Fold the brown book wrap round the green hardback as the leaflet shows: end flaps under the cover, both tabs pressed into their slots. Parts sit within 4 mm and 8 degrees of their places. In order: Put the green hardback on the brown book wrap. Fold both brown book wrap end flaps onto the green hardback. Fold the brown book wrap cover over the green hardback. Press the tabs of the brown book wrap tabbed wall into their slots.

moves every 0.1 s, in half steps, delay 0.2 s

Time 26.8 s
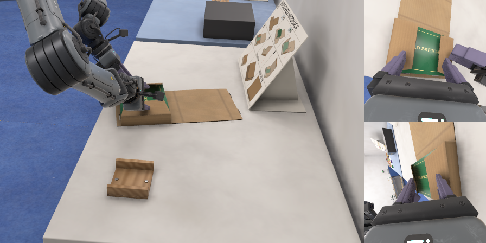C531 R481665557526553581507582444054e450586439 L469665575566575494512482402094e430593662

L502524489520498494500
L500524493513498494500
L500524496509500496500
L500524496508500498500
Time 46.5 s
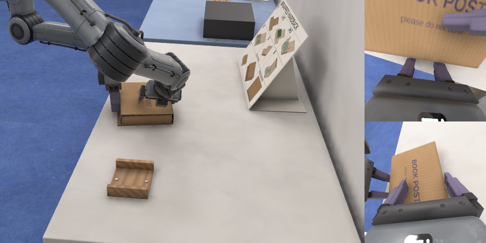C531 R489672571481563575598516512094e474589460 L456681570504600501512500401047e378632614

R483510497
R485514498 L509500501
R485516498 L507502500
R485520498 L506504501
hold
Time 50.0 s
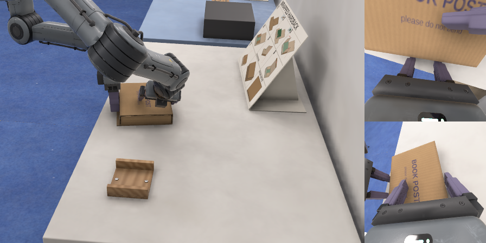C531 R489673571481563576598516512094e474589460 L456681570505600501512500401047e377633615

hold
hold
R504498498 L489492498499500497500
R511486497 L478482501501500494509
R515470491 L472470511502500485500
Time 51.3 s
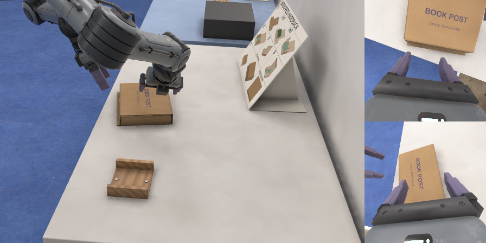C531 R490656558486571569599509511094e471573447 L447663583547588506512500401072e388620663

R489466460487498487500 L496466540504500474500e584428543
R493482477 L497482524502500485500e547458520
R499496494497500498500 Le512490503
R500500500
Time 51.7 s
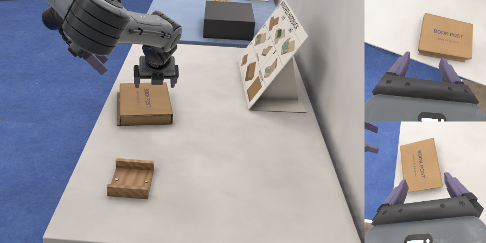C531 R488648549493578562599500512094e467566441 L445654593566575507511500401075e406605674

L503500499
hold
hold
R502500501
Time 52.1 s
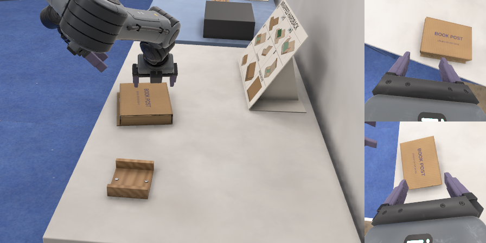C531 R488648549493579561599500512094e467566442 L446654593566574508511500401075e406605674

R502500504
hold
hold
hold
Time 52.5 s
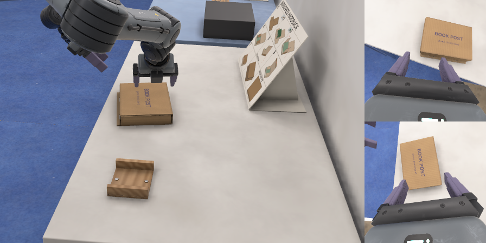C531 R489648549493579561599500512094e467566442 L446654593566574508511500401075e406605674

hold
hold
hold
hold
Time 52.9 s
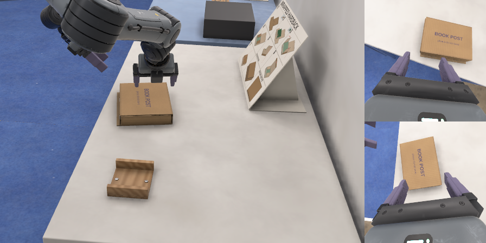C531 R489648549493579561599500512094e467566442 L446654593566574508511500401075e406605674

hold
hold
hold
hold
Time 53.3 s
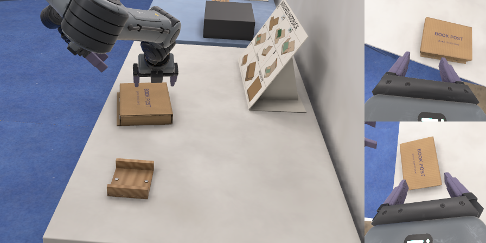C531 R489648549493579561599500512094e467566442 L446654593566574508511500401075e406605674

done
